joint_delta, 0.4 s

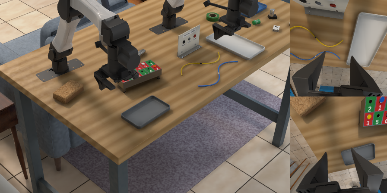R joints 1 27 72 83 89 1, 398 -292 978, -5 2 -100, 1 100 1, 71. L joints 1 25 76 79 90 2, 397 292 969, -2 -1 -100, -2 100 -1, 75. Camera 1553 -1090 1990, -61 51 -61, 64 77 1

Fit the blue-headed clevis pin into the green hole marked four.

R529465568463500550455
